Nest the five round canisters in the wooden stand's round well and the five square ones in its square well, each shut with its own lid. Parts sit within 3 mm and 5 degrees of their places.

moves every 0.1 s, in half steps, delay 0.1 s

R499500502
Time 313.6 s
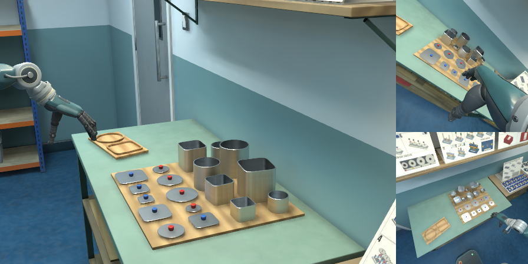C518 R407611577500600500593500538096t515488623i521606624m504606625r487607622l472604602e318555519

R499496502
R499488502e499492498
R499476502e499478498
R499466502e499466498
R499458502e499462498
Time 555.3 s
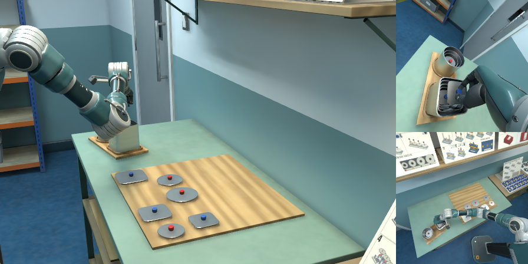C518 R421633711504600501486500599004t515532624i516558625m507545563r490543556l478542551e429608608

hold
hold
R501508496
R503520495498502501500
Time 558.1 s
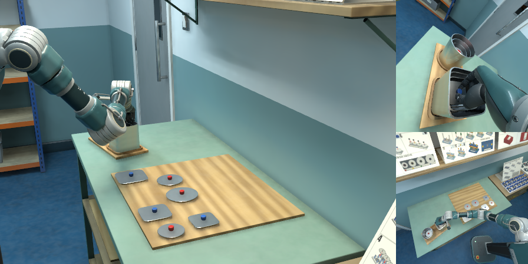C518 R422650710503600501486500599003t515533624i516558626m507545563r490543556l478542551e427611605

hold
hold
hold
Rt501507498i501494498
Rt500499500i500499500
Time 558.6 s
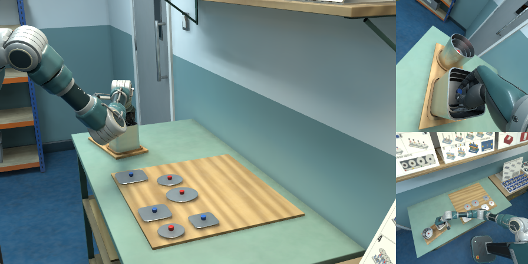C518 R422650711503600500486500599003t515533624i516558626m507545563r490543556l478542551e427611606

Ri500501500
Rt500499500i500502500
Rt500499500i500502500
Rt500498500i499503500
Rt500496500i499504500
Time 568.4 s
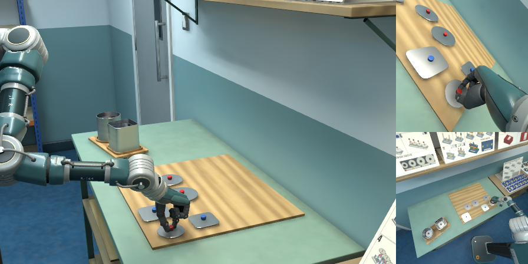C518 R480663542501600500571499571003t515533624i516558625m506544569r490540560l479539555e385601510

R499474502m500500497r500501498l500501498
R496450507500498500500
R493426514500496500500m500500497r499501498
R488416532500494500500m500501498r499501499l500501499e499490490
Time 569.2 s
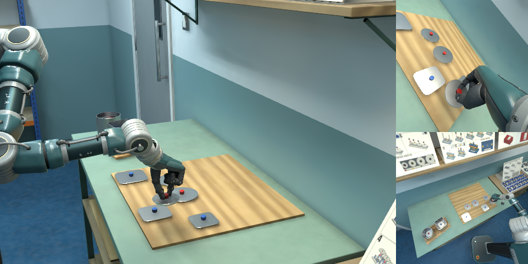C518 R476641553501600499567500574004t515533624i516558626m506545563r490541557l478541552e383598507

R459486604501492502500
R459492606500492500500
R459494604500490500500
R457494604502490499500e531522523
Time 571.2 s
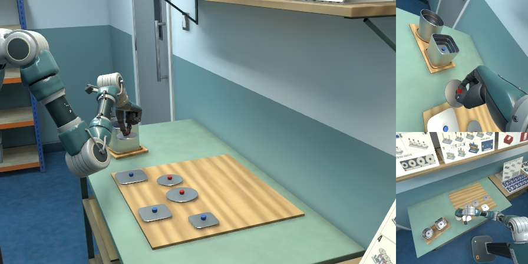C518 R433633664500600499538500593004t515533624i516558626m506545563r490542556l478542551e420622568

R456492602501490502500
R458492602500490500500
R456494600502490499500
R455492598502490501500
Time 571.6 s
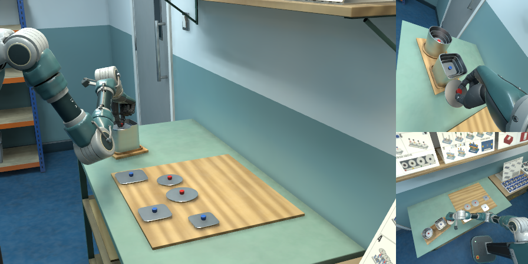C518 R424632686500600499531501595004t515533624i516558626m506545563r490542556l478542551e420621590

R456492600502492501500
R456492600502492499500
R456494600502492499500
R456494600502492501500
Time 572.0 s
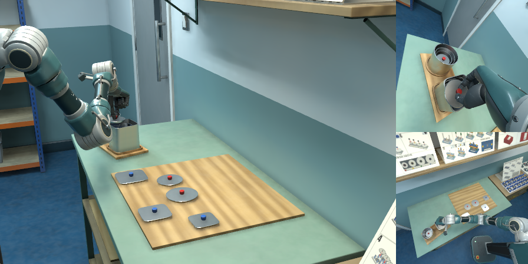C518 R415631709500600499525501597004t515533624i516558626m506545563r490542556l478542551e414616610

R456494600502494501500
R457496596502494499500
R459502589502494499500
R467508571502496501500
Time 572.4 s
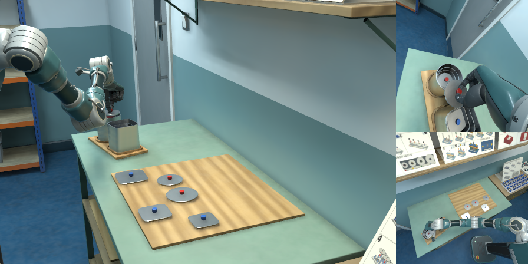C518 R407631731500600499520501598004t515533624i516558626m506545563r490542556l478542551e407607629

R477512545
R487512522502498501500
R491510506
hold
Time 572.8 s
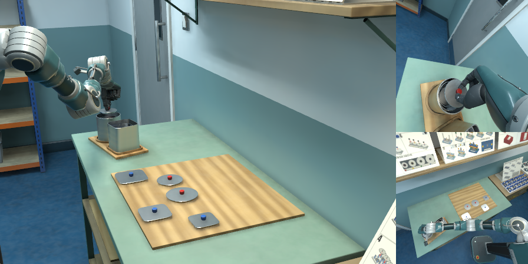C518 R402633742499600499517501598004t515533624i516558626m506545563r490542556l478542551e402600637

R498500499502500499500
hold
Rt502513496r500501500
hold
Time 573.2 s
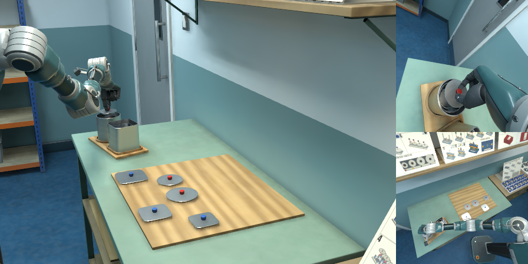C518 R402633743499600500517500599004t515533624i516558626m506545563r490542556l478542551e401600637

hold
R497498497
R498498492
hold
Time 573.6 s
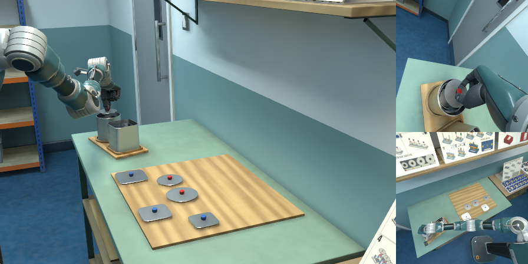C518 R402634743499600500517500599004t516533624i516558626m506545563r490543556l478542551e401600637

hold
hold
R499508496499500498500
R500518494
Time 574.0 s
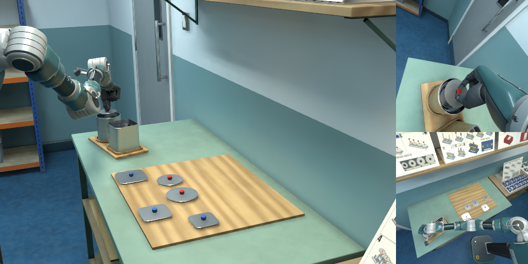C518 R402634742499600500517500599004t516533624i516558626m506545563r490543556l478542551e402600637

R498532494
R499538496
R497534497
R498522499
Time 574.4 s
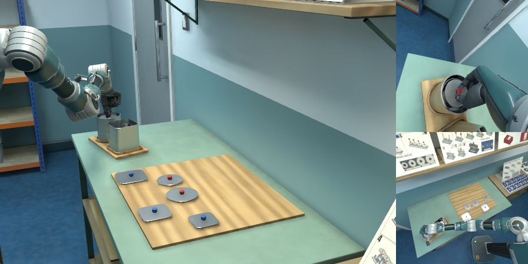C518 R402641741500600500517500599004t516533624i516558626m506545563r490543556l478542551e401602635

R498512499
hold
hold
hold
R498500499500502500500
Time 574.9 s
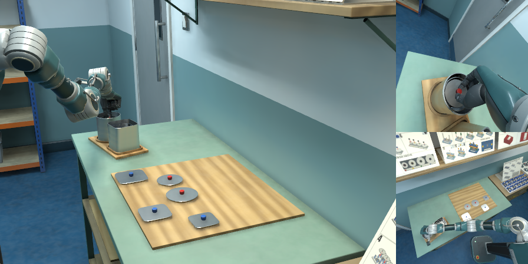C518 R402643742500600500517500599004t516533624i516558626m506545563r490543556l478542551e401602635

R498504499
R498506499
R499506498
R498506499
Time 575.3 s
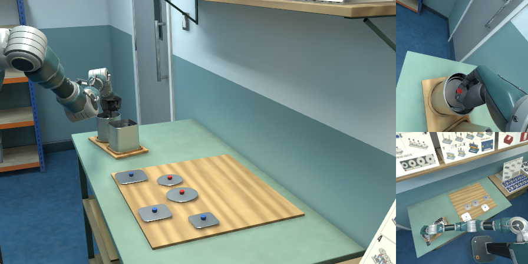C518 R402645742500600500518500598004t516533624i516558626m506545563r490543556l478542551e400602635

R497506497
hold
R499502496
R499502498
hold
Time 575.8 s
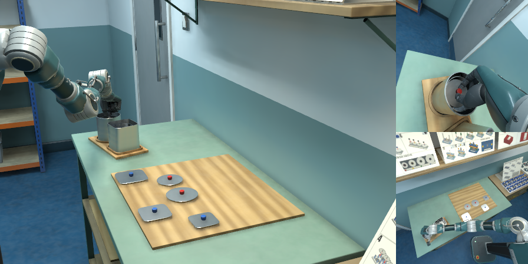C518 R402646742500600500518500598004t516533624i516558626m506545563r490543556l478542551e400602635

hold
R499500496
R498498494
hold
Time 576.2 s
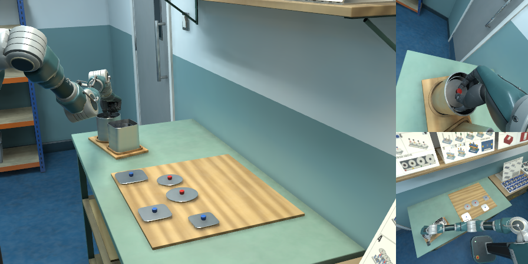C518 R402646742500600500518500598004t516533624i516558626m506545563r490543556l478542551e400602635

R499498496
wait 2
Rt501507498i501494498
Rt500499500i500499500
Ri500501500
Rt500498500i500501500
Rt500498500i500502500
Rt500497500i500503500
Rt500494500i499509499m500499504r500500503l500499503
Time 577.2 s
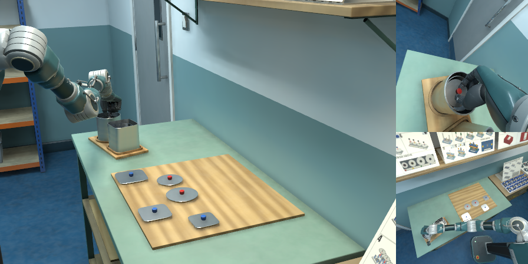C518 R402646742500600500518500598007t516530624i517561626m506545563r490543556l478542551e400603635

Rt499496500i498510499r500499504
Rm500499508r500497505l501498506
Ri499502500m500499507r500498505l500499503
Ri500499500m500500503r500500504l500500503
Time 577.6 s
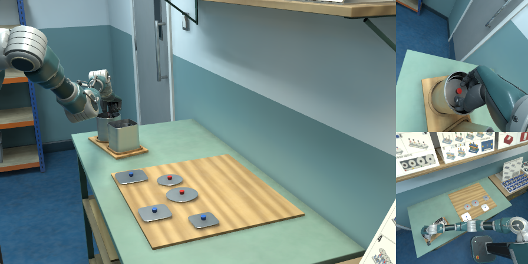C518 R402646741500600500518500598016t515526624i515570625m506543569r490541561l478540556e400603635

Rm500500502r500501503l500500502
R498488499m500500502r500500502
R498472499m500500502r500500502
R498460499m500500502l501500501
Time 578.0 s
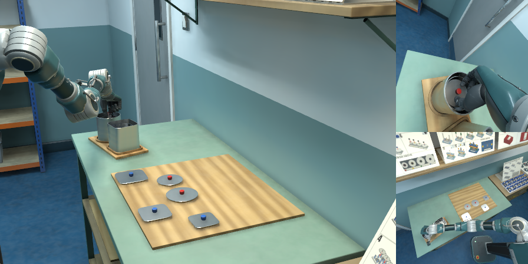C518 R402644742500600500518500598016t515526624i515570625m506543572r490541565l478540558e400603635

R499458498m500501502r500500501
R499466498
R498482499l500499501
R497492497
